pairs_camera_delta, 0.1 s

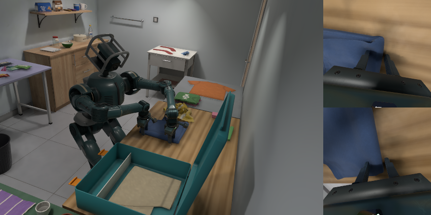R -112 158 1559, -1 79 61, -36 57 -74, 43. L 64 203 1504, 1 80 60, -47 53 -70, 43. Base. Camera 1646, 9 -89 -45

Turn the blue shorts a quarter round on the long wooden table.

R: position x=+0 y=+3 z=+1 | L: position x=+0 y=+3 z=+1 | base forward=+0 left=+0 turn_left=+0.0
